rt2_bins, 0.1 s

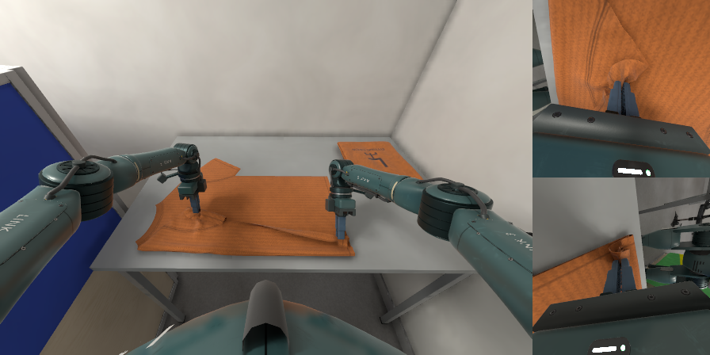R 453 -236 34, -64 0 -77, -77 0 64, 4. L 558 249 36, -26 0 -97, 97 0 -26, 3. Base. Head 0 42. Camera 113 0 587, 74 0 -67, 0 -100 0

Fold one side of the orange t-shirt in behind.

0 128 128 128 128 128 128 253 126 128 130 128 130 128 255 128 128 128 128 128
